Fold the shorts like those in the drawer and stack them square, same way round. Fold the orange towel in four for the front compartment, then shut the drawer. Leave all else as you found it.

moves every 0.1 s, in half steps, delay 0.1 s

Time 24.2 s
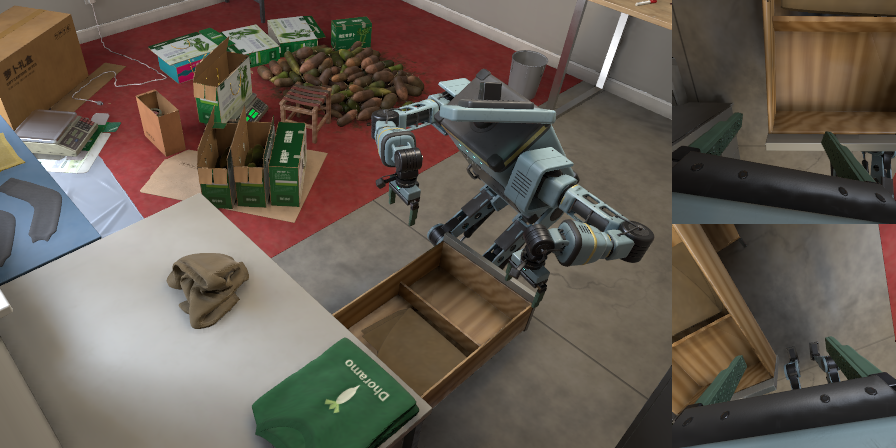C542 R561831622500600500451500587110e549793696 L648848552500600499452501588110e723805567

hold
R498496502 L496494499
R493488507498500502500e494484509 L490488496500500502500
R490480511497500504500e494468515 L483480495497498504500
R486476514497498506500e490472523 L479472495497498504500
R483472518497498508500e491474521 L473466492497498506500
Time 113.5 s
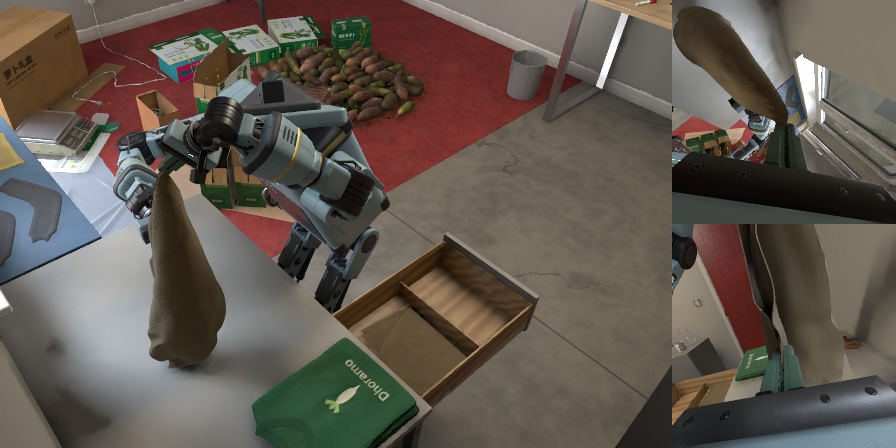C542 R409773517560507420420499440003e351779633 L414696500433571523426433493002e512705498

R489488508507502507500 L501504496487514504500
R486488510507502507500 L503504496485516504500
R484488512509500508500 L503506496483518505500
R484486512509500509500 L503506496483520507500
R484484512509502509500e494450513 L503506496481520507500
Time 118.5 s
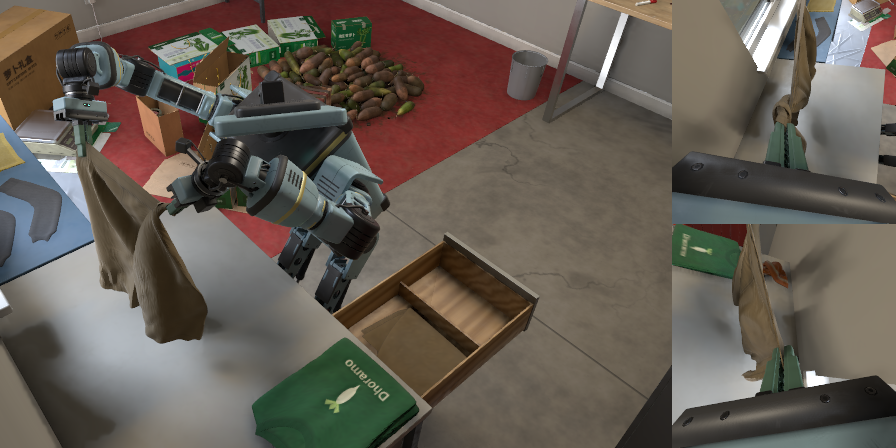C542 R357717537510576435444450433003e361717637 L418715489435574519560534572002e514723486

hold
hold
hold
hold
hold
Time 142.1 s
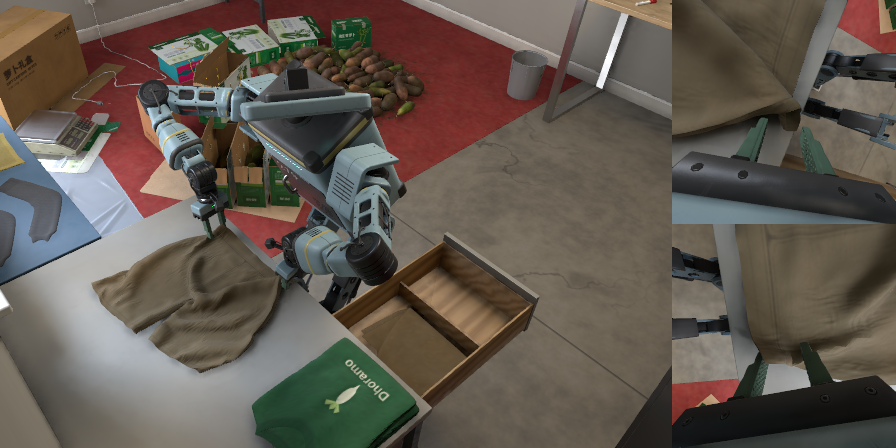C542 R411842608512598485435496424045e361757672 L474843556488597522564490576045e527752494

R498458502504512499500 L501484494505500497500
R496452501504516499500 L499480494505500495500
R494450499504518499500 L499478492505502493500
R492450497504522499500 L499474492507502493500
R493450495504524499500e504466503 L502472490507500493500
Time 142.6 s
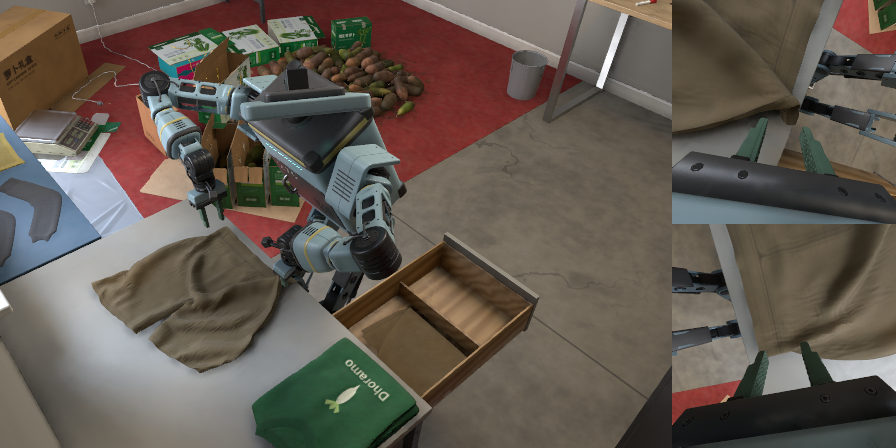C542 R410830608511598486425500434045e362751675 L474837554492596527564484575045e530748494

R491448491504528499500 L500470486503496494500
R490448486506532501500 L501470484499494496500
R490448486506534501500 L501472480496490497500
R488444484506536501500 L500470476494488499500
R488442484506536499500 L500470476494486501500
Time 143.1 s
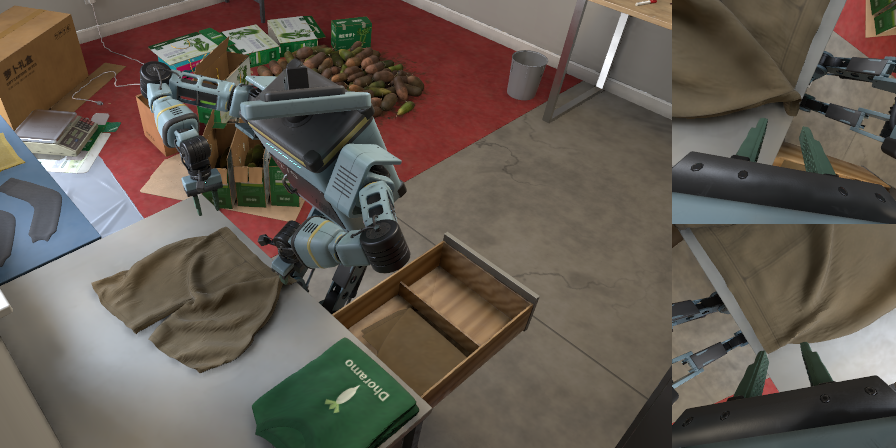C542 R407816605507599488409502458045e364743675 L474829549494596527558481579045e535743495

R490442484504536499500e511462496 L500470476494486501500
R490444486504536501500e513460494 L502470474492486501500
R488444486506538501500e513460492 L502470474492486501500
R488442484506538499500 L500470474492486501500
R488442484506536499500 L500472474494486499500
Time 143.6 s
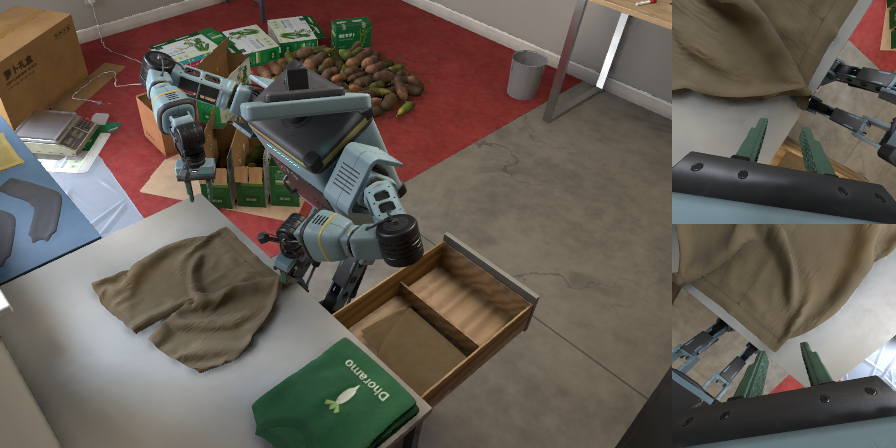C542 R404801601504600491400503492045e367733674 L474821543490598519548488587045e543740497

R488442486506536501500 L500472474494486499500
R490444486506536501500 L500472474492486501500
R492446487504534501500 L500472474492486501500
R492448487504532501500 L502474476494488501500
R490452488504530501500e504492486 L502476478494488501500
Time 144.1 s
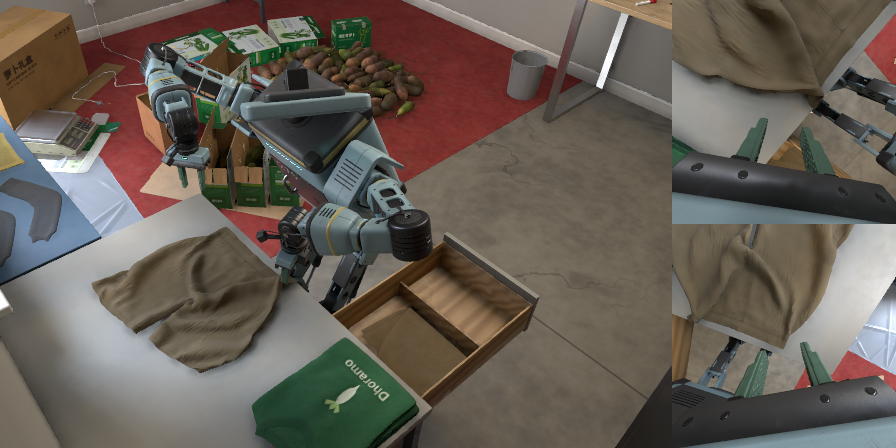C542 R401786597501600495403502525045e370725671 L474813535488599511536493593045e549738499

R492458489504528501500 L501478480494488499500
R491464491504524499500e502498486 L501480482496490499500
R493466491504522499500e500502486 L501482484496492499500
R495470493504520501500e500500488 L500484486496494501500
R495474493502516500500e505490493 L500486488496494501500
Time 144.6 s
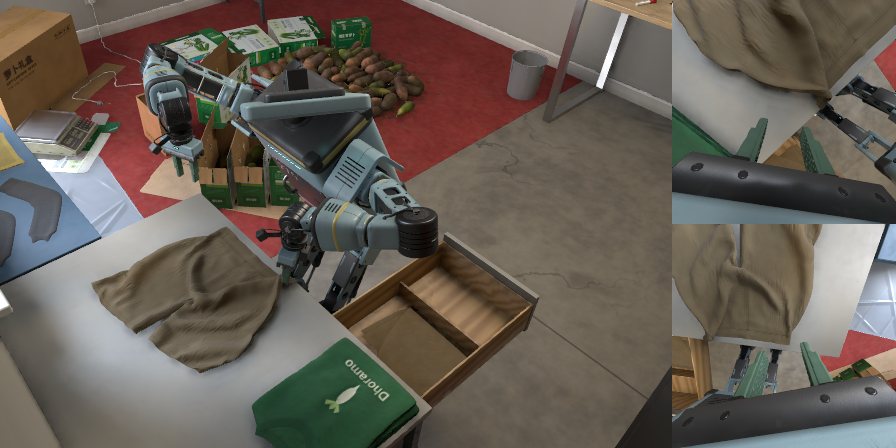C542 R399775594501600499412501548045e371723668 L474808530487599506527498596045e553737501

R497480495502512500500 L500490490498494500500
R496486497502510500500 L501492494498496500500
R498490498 L501494496
R498496498500502500500
R500500500
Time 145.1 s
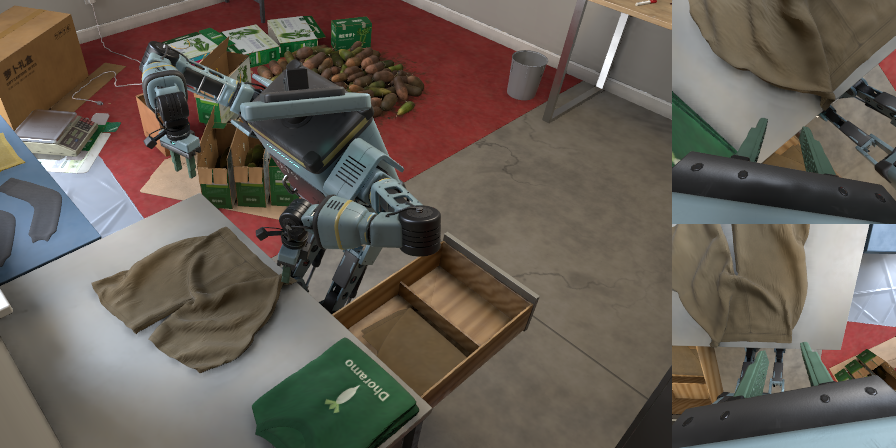C542 R398771593500600500417500555045e372721666 L475805528486599503524500597045e554736501

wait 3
L500500498500498500500
L503498494500496500500
L506498491498494500500
L506496487498492500500
L508496485500490500500
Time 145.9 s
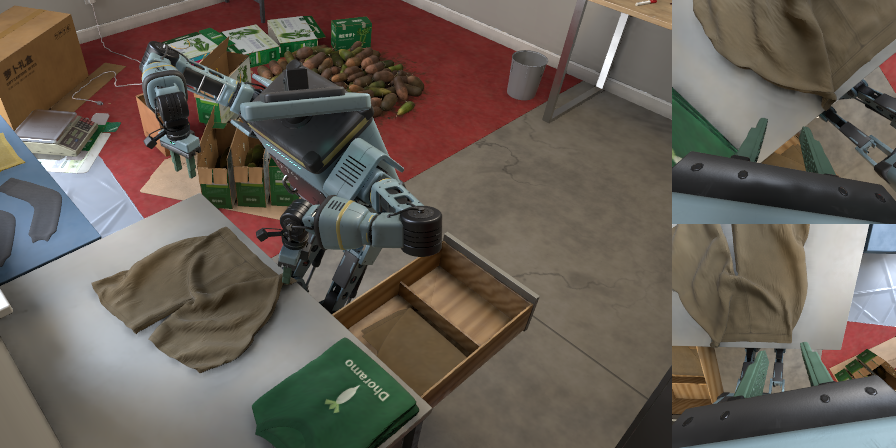C542 R398771593500600500417500555045e372721666 L475805527486599503521500598045e555737502

L509494483500490500500e517498507
L511494482500488500500e519494509
L511492480500486500500e523500508
L516492478500484502500e524502512
L516492476500482502500e529506511
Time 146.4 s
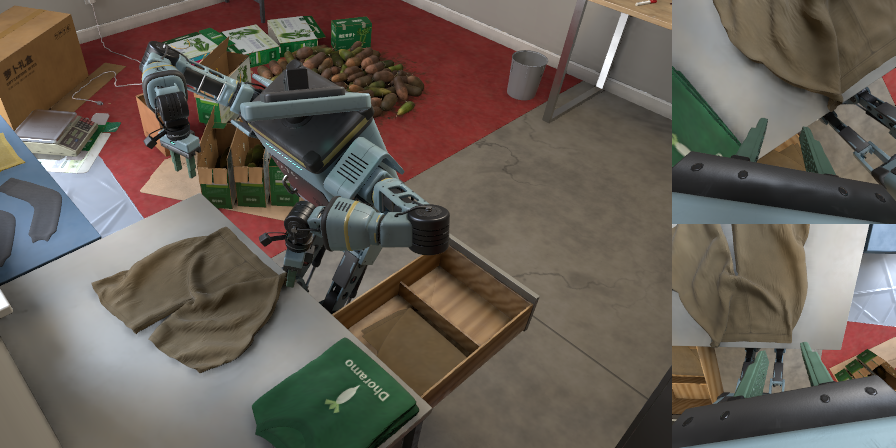C542 R398771594500600500417500555045e372721666 L478804523486599501511500599045e560737503

L516492476500482502500e527508510
L518492477502482502500e528510513
L518492477502480502500e528512513
L518492477504478503500e531518511
L518494479506478503500e529520511
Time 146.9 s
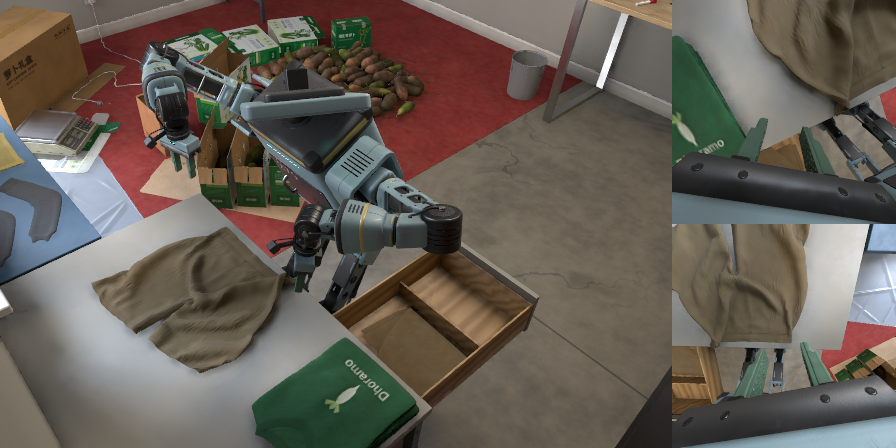C542 R398771593500600500417500555045e372721666 L482801516484599499493500600045e568740506

L517494480506480503500e529520511
L515496482505480505500e527526510
L514496486507480505500e525530510
L512498488509480506500e521530509
L508500489511480506500e517534507
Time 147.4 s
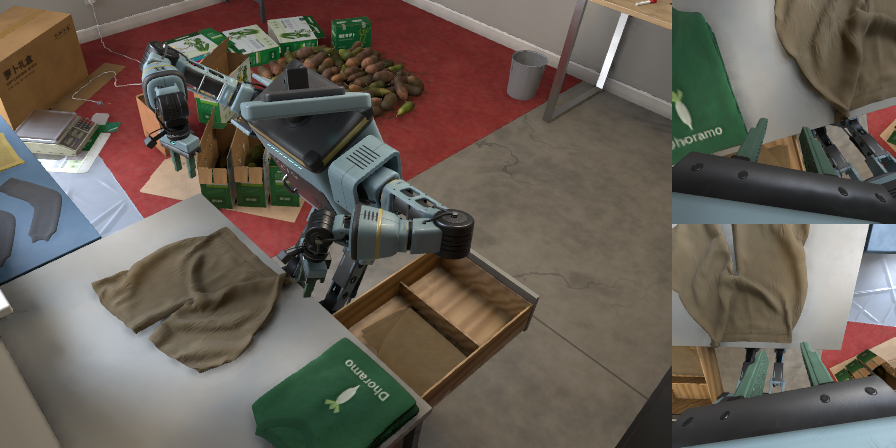C542 R398771593500600500417500555045e372721666 L487800511480598501474493596045e576747509

L505500493511482506500e512538504
L503502496511484506500e510538504
L498502500511486506500
L494502501514488504500
Re500500498 L489502504514488504500e495532495
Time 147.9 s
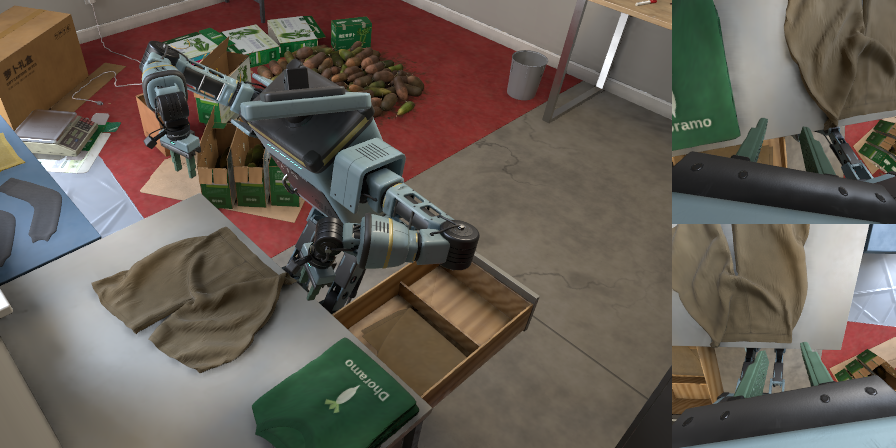C542 R398771594500600500417500555045e372721666 L488800509474596508459482589045e579758510

L485502506514490504500e491540492
L480502509514494504500e480546487
L476498510514496504500e476538486
L471498516512498502500e469536481
L469496517512498502500e468530483
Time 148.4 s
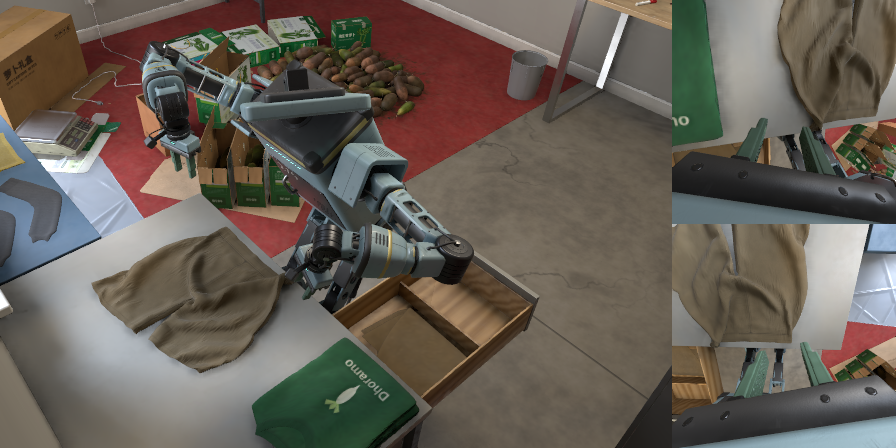C542 R398771593500600500417500555045e372721666 L484801511469593518453469583045e576767508

L469496517510500502500e464526482
L469492517508502499500e463518480
L469494519507504497500e457516479
L466488521504506499500e457510479
L468488521505506497500e451502480
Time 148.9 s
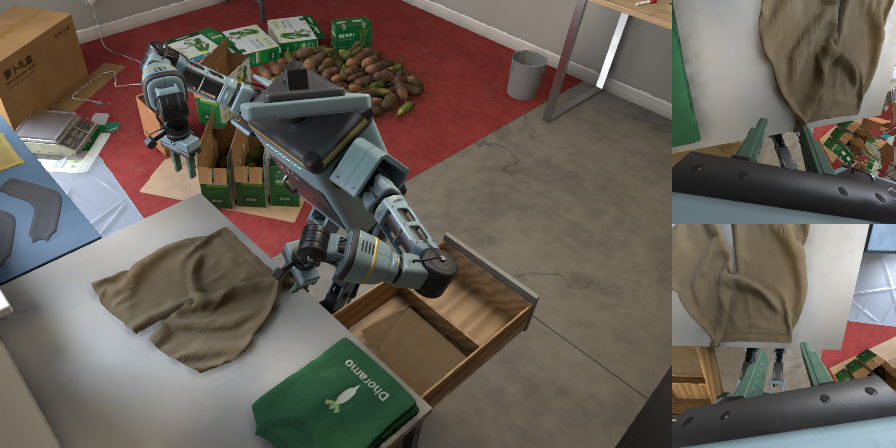C542 R398771593500600500417500555045e372721666 L476799516469591526454462580045e565774503

R500502500 L470488522503506494500e453498478
L471484520499506494500e451488480
L473488520497508493500e450486482
L473484518495508493500e454480483
L477486517495506491500e454478485
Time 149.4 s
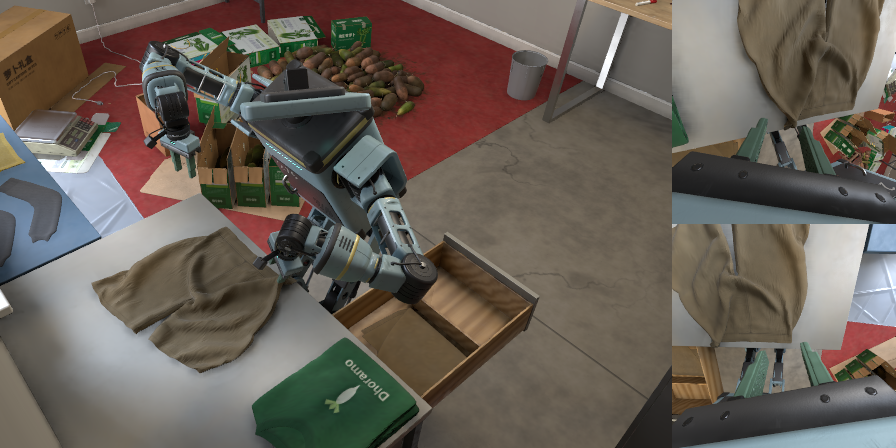C542 R398771593500600500417500555045e372721666 L467796521475592529457463582045e552772497

L479484515493504491500e456474487
L480484513491504491500e457470489
L484484512491504491500e461466492
L485484508489504492500e464462494
L489486506489504492500e466464497
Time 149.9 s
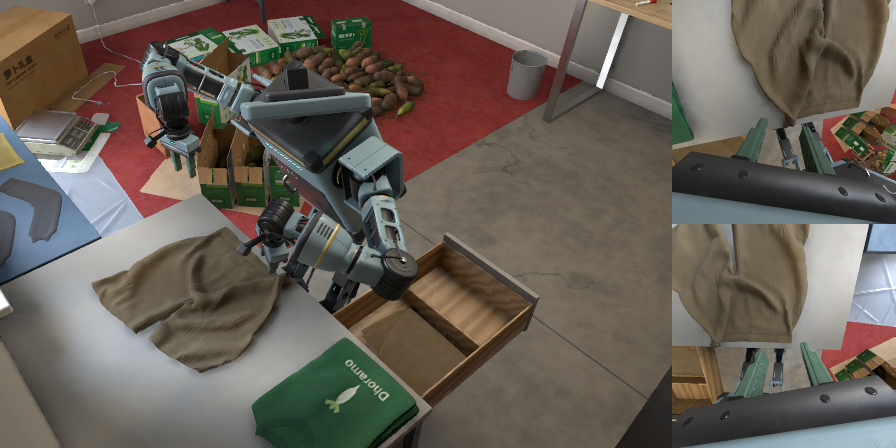C542 R398771593500600500417500555045e372721666 L462792525484596524458472586045e540765494

L491484507489502490500e470462497
L491486505489500490500e470462499
L491486503487500492500e474466500
L494486501489500494500e477468502
L496486499489500494500e481468503
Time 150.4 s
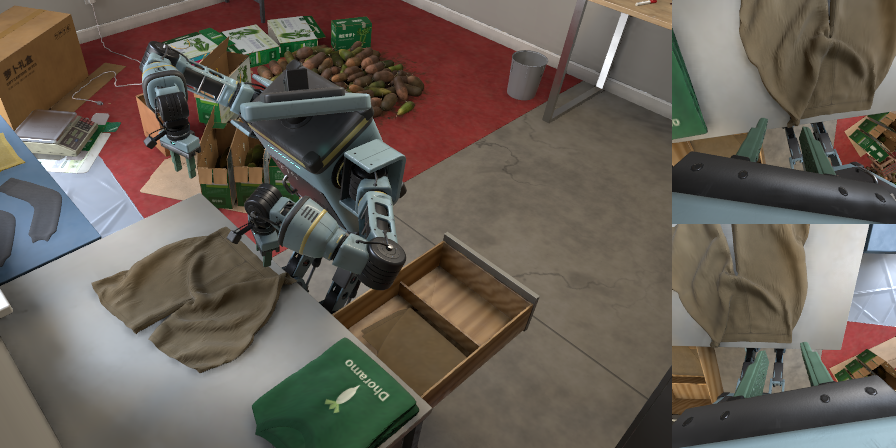C542 R398771593500600500417500555045e372721666 L459788527492599514457484589045e532755494

L496488497489500494500e483470503
L496490499491500494500e484476501
L498490498493498495500e487476506
L500494498493498495500e491476505
L498492498492500497500
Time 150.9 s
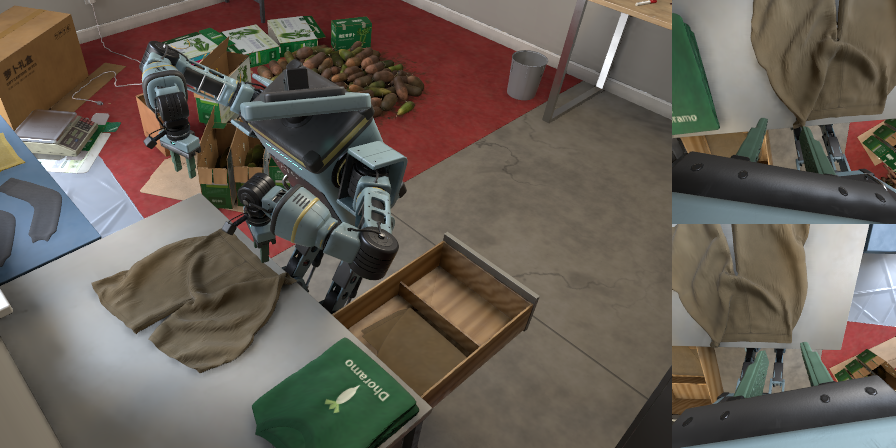C542 R398771593500600500417500555045e372721666 L458785526498600505456495590045e528748494

L498494500494500497500
L500496498
L500498498498500500500
L500498500498500500500e500492502
Le502488502
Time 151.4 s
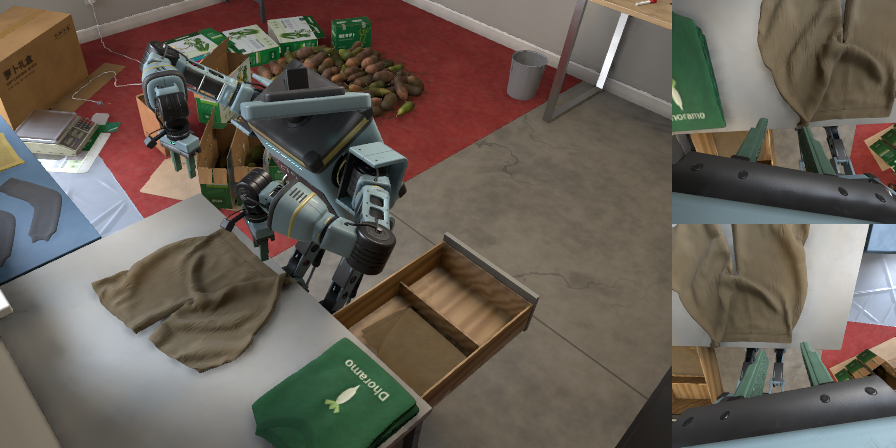C542 R398771593500600500417500555045e372721666 L458783526500600500456499590045e526745495

hold
hold
hold
hold
B501500500
B510501500
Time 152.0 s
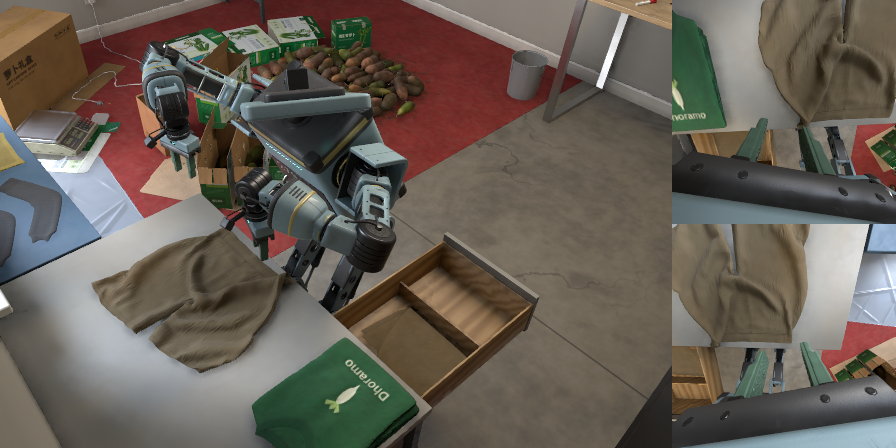C542 R398771593500600500417500555045e372721666 L458783526500600500456500590045e526743495

B525501500
B540502500
B547503501
B546503501
B535502500
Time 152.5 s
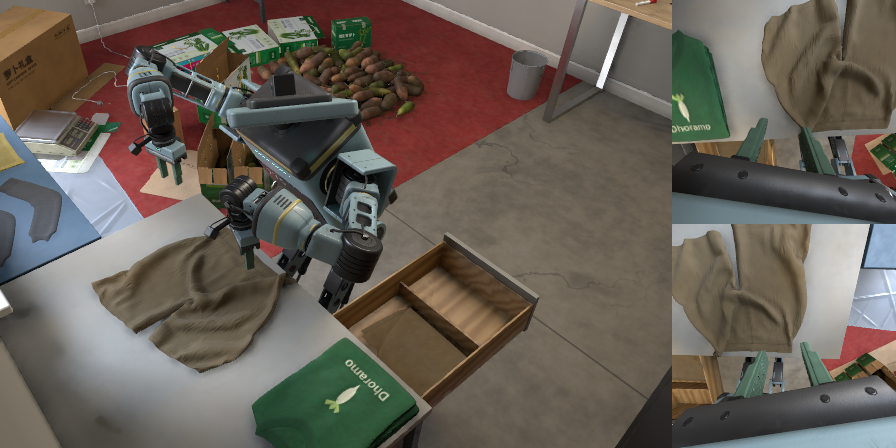C542 R388771583500600500417500555045e362721656 L447783516500600500456500590045e516743485

B518501500
hold
hold
L504498503
hold
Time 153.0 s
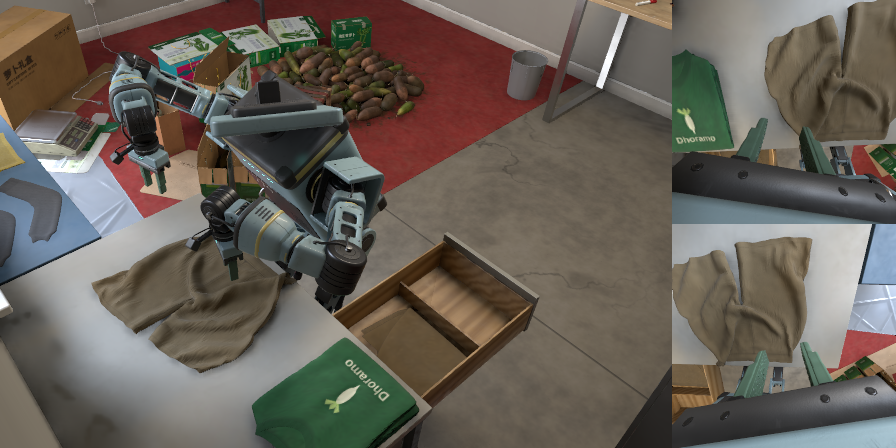C542 R381771576500600500417500555045e355721649 L441783509500600500456500590045e509743478

hold
hold
hold
hold
hold
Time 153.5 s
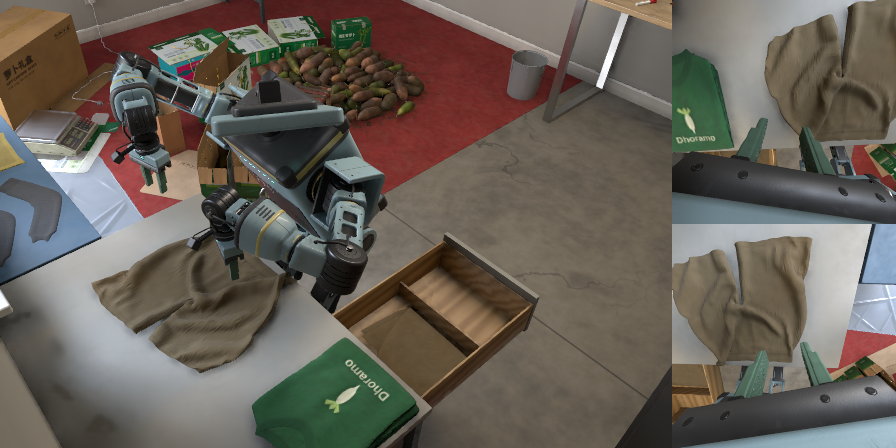C542 R381771576500600500417500555045e355721649 L441783509500600500456500590045e510743478

R490508496500500500525 L497506493500502502525
R483516495498498502500 L494512487500504502500
R473524494496496501500 L491518482499506504500
R465530490495496503500 L487520478499506504500
R458536487493498503500 L486526473499508506500
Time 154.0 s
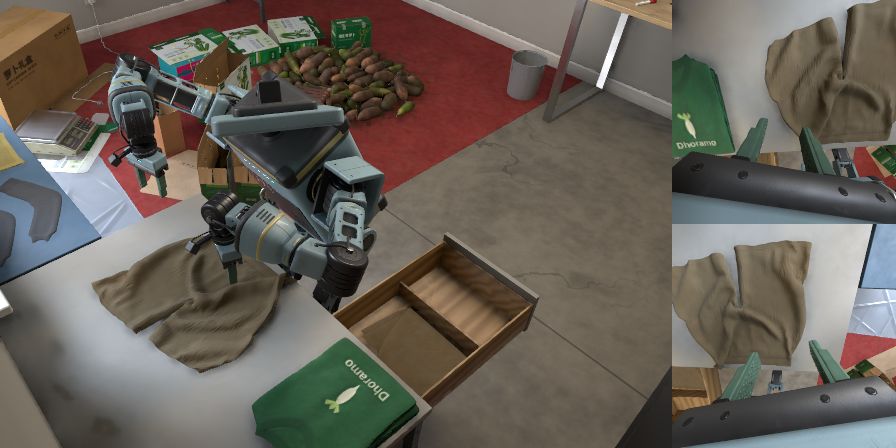C542 R378774575500600499416500554070e354723649 L440785506498600500458500591045e510745478

R452542486493496503500 L483532467499510508500
R442550483493494505500 L480536460496510510500
R436554482491494505500e487532508 L478538458496510510500
R434556481491494505500e488528510 L478540458498512510500
R434556481491494507500 L477540456498514510500
